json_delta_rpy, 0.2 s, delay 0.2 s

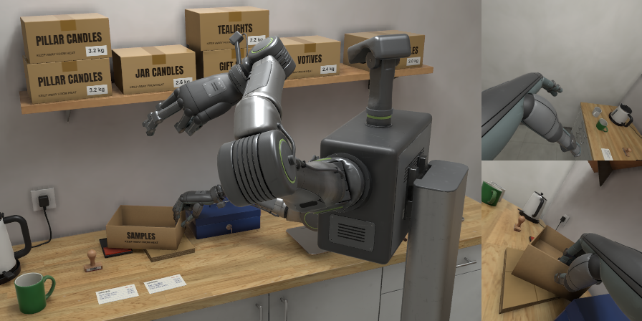R 836 -187 88, 41 20 -89, 83 32 45, 2, tips 18 45 148, 28 65 150, 7 65 150, -12 51 67, -26 49 61. L 364 430 696, 66 -19 -73, -35 -94 -7, 114, tips 18 13 147, 28 -124 148, 8 -124 149, -12 -48 79, -26 -46 71. Camera -350 1379 1029, 48 -81 -34, -86 -50 -1

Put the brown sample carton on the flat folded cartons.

{"right": {"position": {"x": 0.7, "y": -0.3, "z": 14.7}, "grip": 0.04, "thumb": {"thumb_x": -0.1, "thumb_y": -1.2, "thumb_z": -0.6}, "index": {"index_x": 0.2, "index_y": 1.5, "index_z": 1.0}, "middle": {"middle_x": 0.1, "middle_y": 1.5, "middle_z": -0.6}}, "left": {"position": {"x": 0.3, "y": -0.2, "z": 0.0}}}
